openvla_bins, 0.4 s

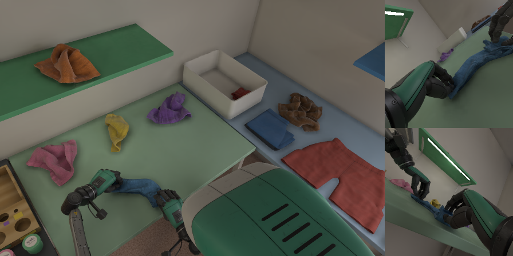R -129 272 1086, -57 -24 79, -18 -89 -41, 12, tips 15 35 123, 21 61 125, 4 63 125, -13 61 122, -28 63 109. L -292 220 1131, 19 29 94, -49 86 -16, 0, tips 15 -40 124, 21 -53 125, 4 -53 125, -13 -49 122, -28 -50 109. Base. Camera 1015, 9 -68 -72

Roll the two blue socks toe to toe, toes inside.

127 128 129 89 147 105 23 128 125 129 128 127 129 128 127 128 128 130 128 129 130 128 128 128 128 128 128 128 0 128 128 128 128 128 128 128 128 128 128 128 128 128 128 128 128 128 128
